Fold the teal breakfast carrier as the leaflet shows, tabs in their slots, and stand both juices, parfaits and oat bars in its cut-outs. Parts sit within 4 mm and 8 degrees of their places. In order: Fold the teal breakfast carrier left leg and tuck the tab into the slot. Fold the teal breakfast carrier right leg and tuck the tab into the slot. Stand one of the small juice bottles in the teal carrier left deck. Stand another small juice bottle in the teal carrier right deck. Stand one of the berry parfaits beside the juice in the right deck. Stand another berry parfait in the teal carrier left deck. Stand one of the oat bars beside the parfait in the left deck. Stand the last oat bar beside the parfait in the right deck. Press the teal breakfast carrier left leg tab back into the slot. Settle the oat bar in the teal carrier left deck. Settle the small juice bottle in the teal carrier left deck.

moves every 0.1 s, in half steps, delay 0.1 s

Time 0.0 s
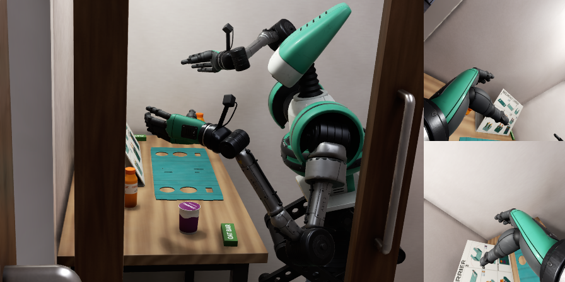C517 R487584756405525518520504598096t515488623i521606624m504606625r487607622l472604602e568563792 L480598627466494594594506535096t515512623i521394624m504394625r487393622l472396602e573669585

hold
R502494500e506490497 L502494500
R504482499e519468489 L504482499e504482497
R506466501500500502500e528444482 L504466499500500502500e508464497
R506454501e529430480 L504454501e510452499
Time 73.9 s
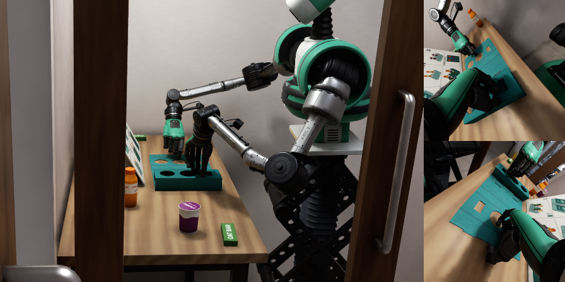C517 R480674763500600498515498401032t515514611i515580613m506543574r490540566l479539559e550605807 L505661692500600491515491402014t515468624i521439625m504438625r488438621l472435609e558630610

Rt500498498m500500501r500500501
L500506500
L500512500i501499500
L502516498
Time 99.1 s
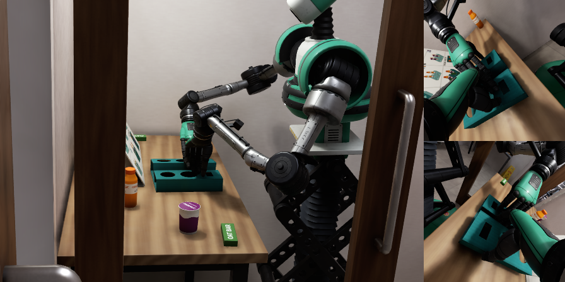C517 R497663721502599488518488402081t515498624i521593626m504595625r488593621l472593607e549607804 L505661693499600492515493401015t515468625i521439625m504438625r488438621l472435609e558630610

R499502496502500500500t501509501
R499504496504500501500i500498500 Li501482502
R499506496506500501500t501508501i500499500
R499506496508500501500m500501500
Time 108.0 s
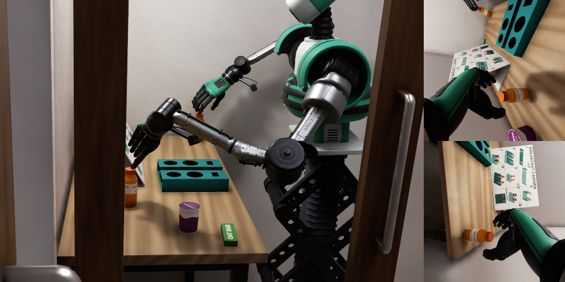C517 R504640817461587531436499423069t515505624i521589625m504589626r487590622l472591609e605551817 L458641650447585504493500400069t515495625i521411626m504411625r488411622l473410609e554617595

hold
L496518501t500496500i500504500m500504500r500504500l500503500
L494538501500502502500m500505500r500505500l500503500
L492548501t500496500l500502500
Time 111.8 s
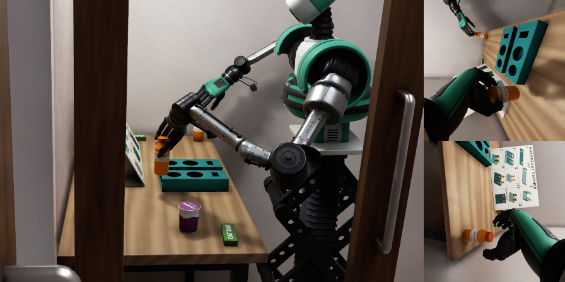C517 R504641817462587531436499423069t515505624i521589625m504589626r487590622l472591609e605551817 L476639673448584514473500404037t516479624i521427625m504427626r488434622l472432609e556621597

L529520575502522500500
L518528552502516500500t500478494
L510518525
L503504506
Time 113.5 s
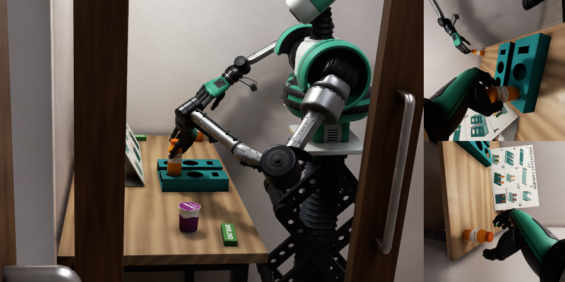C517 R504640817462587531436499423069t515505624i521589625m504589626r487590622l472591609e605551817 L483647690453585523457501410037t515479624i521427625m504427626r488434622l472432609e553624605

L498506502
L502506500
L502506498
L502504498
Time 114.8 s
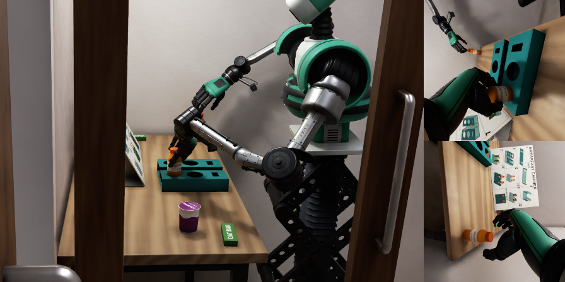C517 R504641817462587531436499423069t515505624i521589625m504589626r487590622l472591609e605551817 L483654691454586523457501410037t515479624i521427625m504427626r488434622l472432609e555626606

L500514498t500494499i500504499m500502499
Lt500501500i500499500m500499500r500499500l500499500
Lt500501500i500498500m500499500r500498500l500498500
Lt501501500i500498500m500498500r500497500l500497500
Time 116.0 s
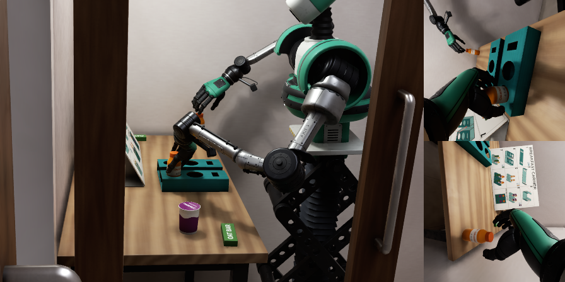C517 R504640817462587531436499423069t515505624i521589625m504589626r487590622l472591609e605551817 L483658690454586524456501410059t515490624i521417625m504417626r488416622l472414609e555627606

hold
R488510500t500503500i500496501m500497500r500497500l500497501 L504472499
R476522501502502498500m500499499r500495500l500496500 L510446497t500502500i500498500m500498500r500498500l500499500
R479538505t501511500i500493500m500497499 L511432494e493490493
R485548506t500504500i500496500m500496500r500497500l500498500 L507426491500496500500t500502500i500498500m500498500r500498500l500498500
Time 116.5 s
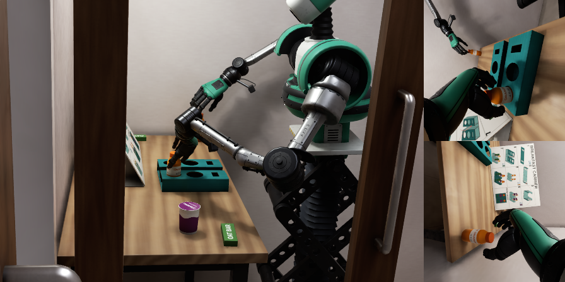C517 R501643817462587532436500423065t515507624i521586626m504587625r487587622l472588610e601552819 L484652690454586524456501410059t515490624i521416625m504416626r488415622l472414609e555625605

R491544507t500504500i500499500m500498500r500498500l500499500 L496420470500484500500t500507500i500493500m500493500r500493500l500493499
R493538507t500509499i500496500m500495500r500498500 L482420444500470500500t500510500i500490500m500490500r500490500l500491498
R495532505t500501500i500499500m500500501l500499500 L466438416500458502500t500508500
R494528503t499500500i500498500m500498500r500497500l500498500 L453462398500450502500
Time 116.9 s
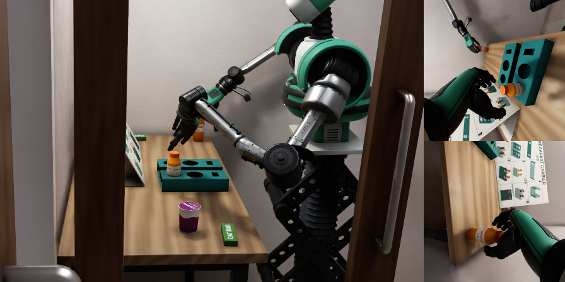C517 R499653819463587532435501424053t515514624i521582626m504584625r487584622l473585609e597558821 L483635683451585518467501405074t515497624i521409626m504409626r487408622l472406608e554622601

R496516503t500503500i500495500m500495500r500495500l500495500 L444482389500448502500
Rt500504500r500495500 L438496390498450502500
Ri500495500m500495500r500495500l500496500 L432508394498452502500
Rt500503500i500494500m500495500r500495500l500496500 L427516399499454504500
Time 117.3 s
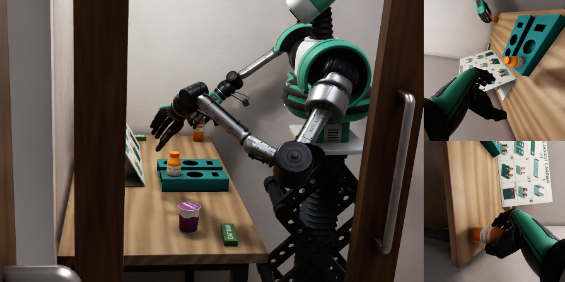C517 R498656819463587532435501424045t515518624i521577626m504579625r487579622l473581609e595561822 L471630659447585499504501400081t515501624i521405625m504405626r487404622l473405607e559618592

R500500500t500503500i500494500m500495500r500495500l500495500 L422530404499458504500
Rt500499500i500499500m500495500r500495500l500496500 L417540411498460502500
Rm500495500r500495500l500495500 L411550426498464502500
Rm500495500r500495500l500495500 L411558442498472502500
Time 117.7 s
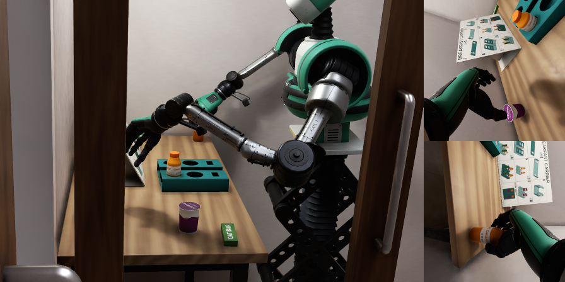C517 R498656819463587532435501424040t515518624i521574626m504573625r487573622l473575609e595561822 L453636638449584481536501407081t515501624i521405625m504405626r487404622l473405607e558617592

Rt500506499i500495499m500500499r500496500l500494500 L424554460498482502500
Rt501515497i500491498m500499499 L442542478498490502500
Rt501522496i500489498m500497499l500498500 L469524494498496502500
Rt501517497i500491498
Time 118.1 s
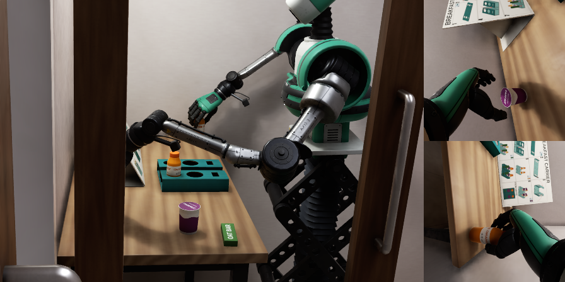C517 R498657819463587532435501424038t515518624i521572625m504572625r488567622l473569609e595561822 L437647628453584473550501413081t515501624i521405625m504405626r487404622l473405607e550618599

Ri499490498m500495499r500499500 L500500502
Rt502515497i499489498
R500496498
R498476488500498500500
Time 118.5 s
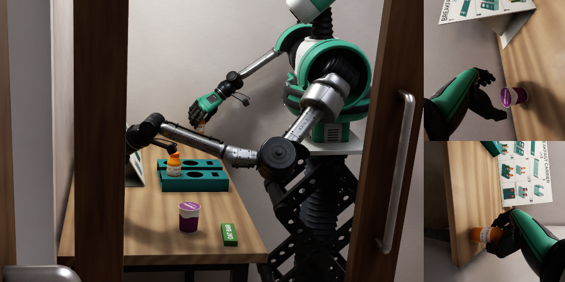C517 R498657819463587532435501424037t515520624i521573625m504572625r488566622l473569609e595561822 L436648628452583473550501414081t515501624i521405625m504405626r487404622l473405607e549618600

R494454475500494500500
R490444445500484500500e497462494
R486446417500474500500t501516497i500488498e489468495
R482456402500470500500t501519496i500487497m501494498e482478499
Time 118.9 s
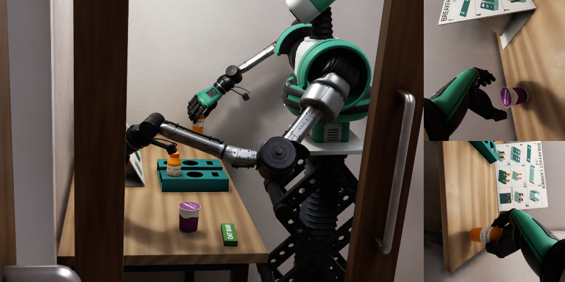C517 R497649813461587530440501420037t515520624i521573626m504572625r488566622l473569609e595556821 L436648628452583472550500414081t515501624i521405625m504405626r487404622l473405607e549618600

R479466396498470500500t501521495i500486497e470490500
R479474394498470500500t501522495e464498503
R479480394500470500500i499486497e456508504
R479484392500470500500e452518507
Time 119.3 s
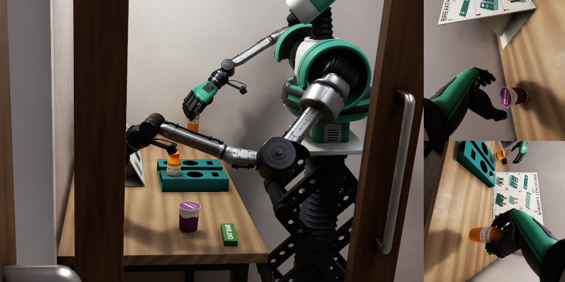C517 R492641790455587520460501409037t515520624i522573626m504572625r488566622l473569609e589553821 L436648628452583472550500414081t515501624i521405625m504405626r487404622l473405607e549618600

R481488392498472500500e451534507
R478490390498472500500
R478494390498472500500
R479496392498472502500
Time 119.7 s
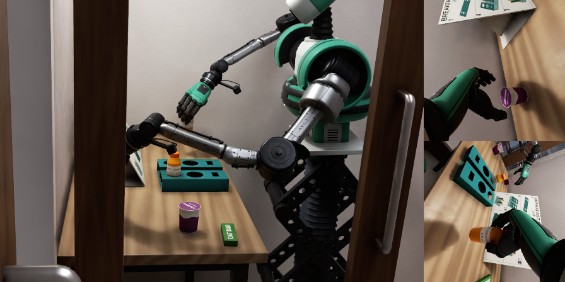C517 R487639766452587510480501402037t515520624i521573626m504572625r488566622l473569609e578560823 L436648628452583472550500414081t515501624i521405625m504405626r487404622l473405607e549618600

R479496392500472502500
R478498390500470500500
R478502390500468500500
R478506390498470502500
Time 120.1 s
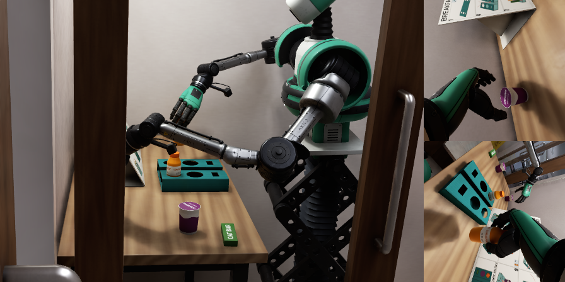C517 R482638742451587500502501400037t515520624i521573626m504572625r488566622l473569609e565584820 L436648628452583472550500414081t515501624i521405625m504405626r487404622l473405607e549618600

R479510396498472500500
R484514413500472500500
R491516437500476500500
R495510468498486502500
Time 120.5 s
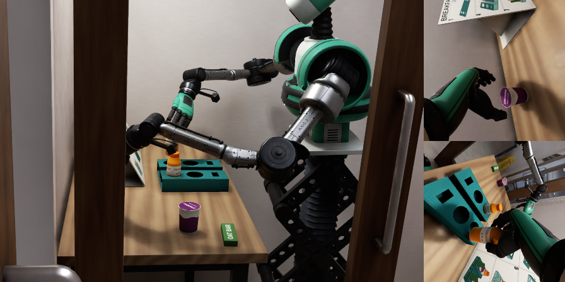C517 R477641720453587489524500403037t515520624i521573626m504572625r488566622l473569609e550602808 L436648628452583472550500414081t515501624i521405625m504405626r487404622l473405607e549618600

R499502490
R502500500
R502500502500500500500
hold
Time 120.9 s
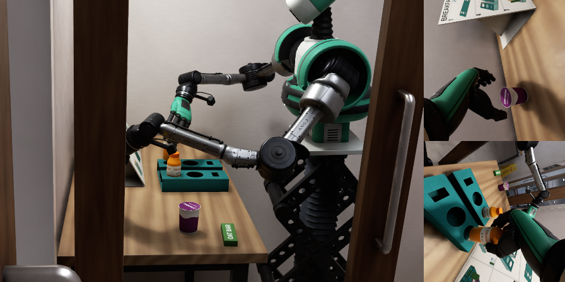C517 R476642716453587485530500405037t515520624i521573626m504572625r488566622l473569609e547605805 L436648628452583472550500414081t515501624i521405625m504405626r487404622l473405607e549618600

hold
Rt503522495m500493498
R504502501500500498500
R507504503
R507506503502500498500
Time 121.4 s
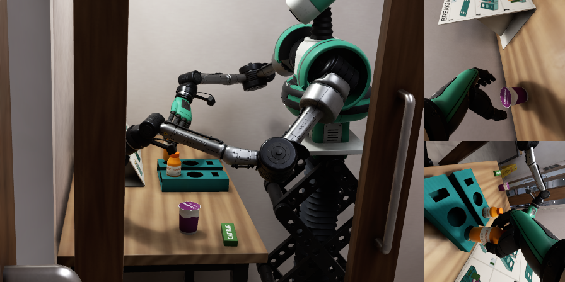C517 R477643716453587485530500405037t516521624i521573626m504572625r488566622l473569609e547605805 L436648628452583473550500414081t515501624i521405625m504405626r487404622l473405607e549618600

R505506503
R502506502
R502508500
R500508498
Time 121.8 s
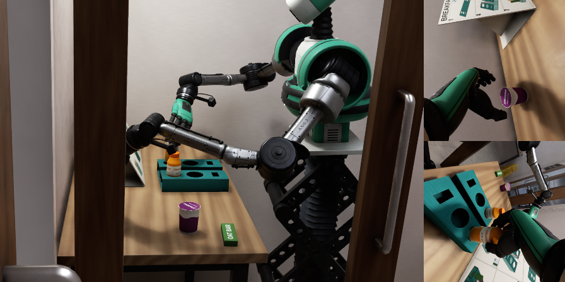C517 R478645717454588486530500405037t516521624i521573626m504572625r488566622l473569609e548605805 L436648628452583473550500414081t515501624i521405625m504405626r487404622l473405607e549618600

R497506496
R497506496
R499506496
R502508500
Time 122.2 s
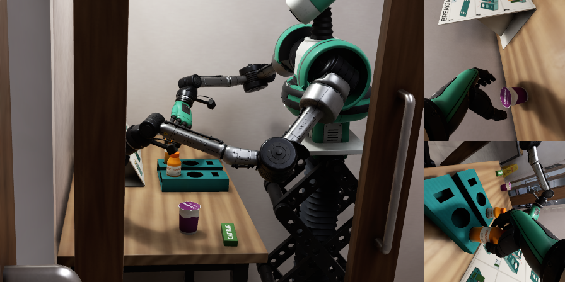C517 R477646716454588486530500405037t516521624i521573626m504572625r488566622l473569609e547606804 L436648628452583473550500414081t515501624i521405625m504405626r487404622l473405607e549618600

R502508502
hold
Rt501521495i499485496
hold
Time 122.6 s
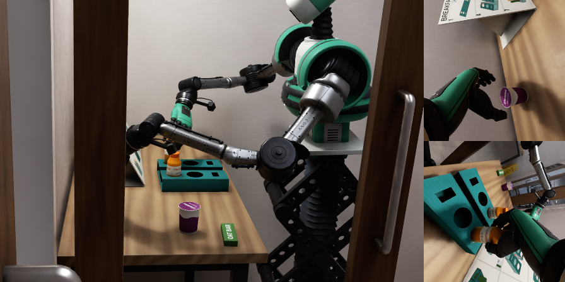C517 R477648716454588486530500405037t516521624i521573626m504572625r488566622l473569609e548606804 L436648628452583473550500414081t515501624i521405625m504405626r487404622l473405607e549618600

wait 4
R502498500
hold
hold
R500498500
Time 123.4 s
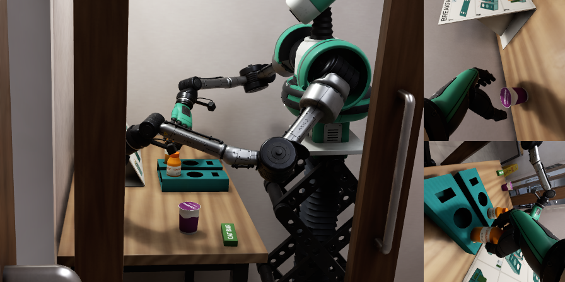C517 R477648716454588486530500405037t516520624i521573625m504572625r488566622l473569609e548606804 L436648628452583473550500414081t515501624i521405625m504405626r487404622l473405607e549618600

R500500500
R500508500
R500518500500502498500
R500524502
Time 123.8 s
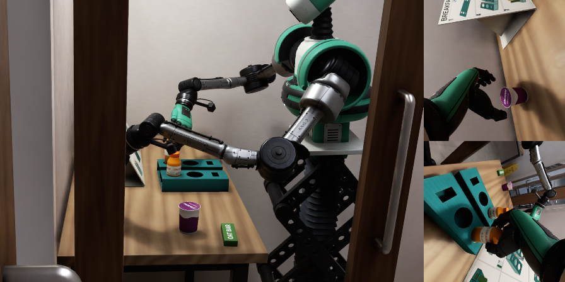C517 R477649716454588486530500405037t516520624i521573625m504572625r488566622l473569609e548606804 L436648628452583473550500414081t515501624i521405625m504405626r487404622l473405607e549618600

R500524502
R500524502
R502522500t500516497i500489498m500495499
R502514500t500505499i500496499m500498499
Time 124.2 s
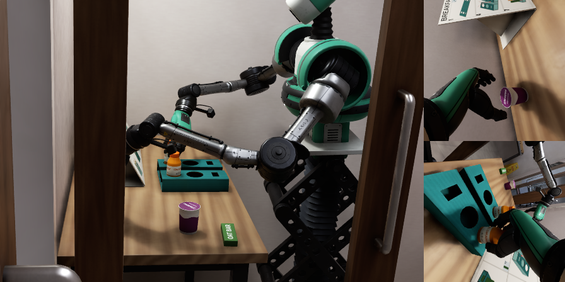C517 R477655716455588486529500404037t516520624i521573625m504572625r488566622l473569609e548608803 L436648628452583473550500414081t515501624i521405625m504405626r487404622l473405607e549618600

Rt500499500i500501500m500501500r500501500l500501500
R500502502502500500500t501499500r500502500l500502500
Rt501499500i500502500m500502500r500503500l500503500
Rt501498500i500502500m500503500r500503500l500503500 L500500500
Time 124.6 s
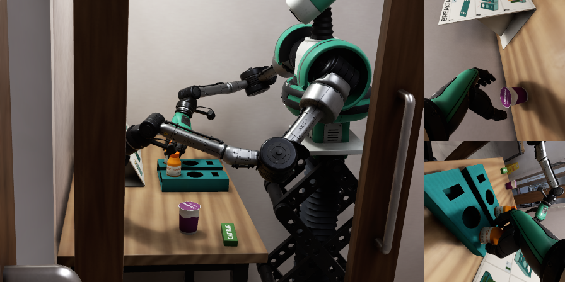C517 R477656716455588487529501404040t515518624i521575626m504573625r488568622l473570609e549609803 L436648628452583473550500414081t515501624i521405625m504405626r487404622l473405607e549618600

R500500500t500495500i500506500m500506500r500507500l500507500
Rt500492500i500509500m500509500r500511500l500515500
Ri500506500r500512500
Rr500509500
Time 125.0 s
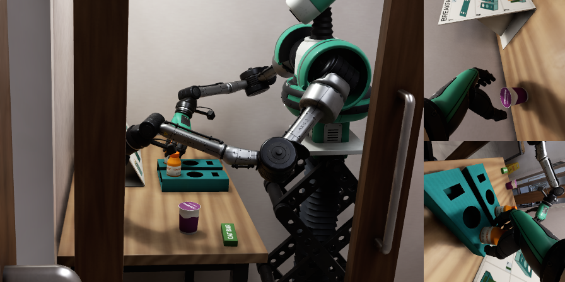C517 R477656717455588487529501404054t515512624i521582626m504581625r487577622l472582610e549609803 L436648628452583473550500414081t515501624i521405625m504405626r487404622l473405607e549618600

Rt500499500
hold
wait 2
R504474501 L497518496t500495500i500505500m500505500r500504500l500503501
R508450503 L495536491500498500500l500505502
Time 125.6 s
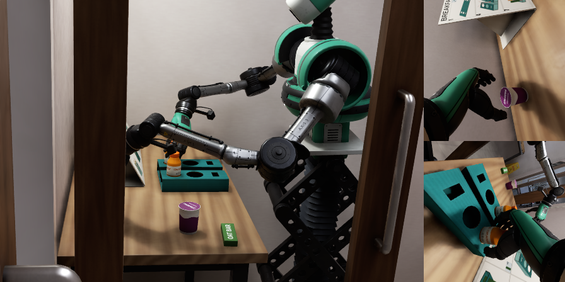C517 R477656717455588487529501404058t515510624i521583626m504583625r487584622l473586609e549609803 L436648628452583473550500414081t515501624i521405625m504405626r487404622l473405607e549618600

R508436503e496472517 L492542489t500495500i500505500m500505500r500504500
R502434500498500498500 L493540491t500495500i500504500m500504500r500504500
R468450490484498488500 L493536495t500495500i500502500m500501500r500504500
R434478479470498476500 L493530497498500500500t500499500i500502500m500502500r500501500l500501500
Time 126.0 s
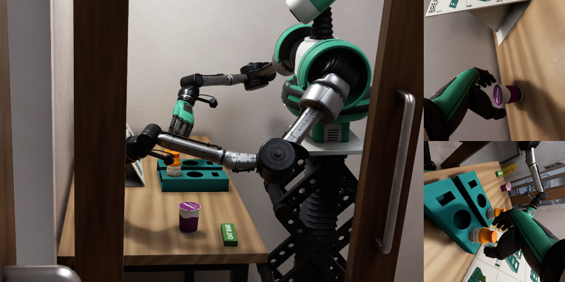C517 R479644717455588486529500404058t515510624i521583626m504583625r487584622l473586609e548604806 L434657626452583472551500414069t515495624i521411625m504411626r488409622l473411609e549619602

R417522473465498471500 L495518497t500496500i500505500m500505500r500505500l500504500
R423562473468498474500 Lt500496500
R451572481477498483500 Lt500496500i500505500m500505500r500505500l500504500
R481562493489500492500 Lt500496500i500505500m500505500r500505500l500504500
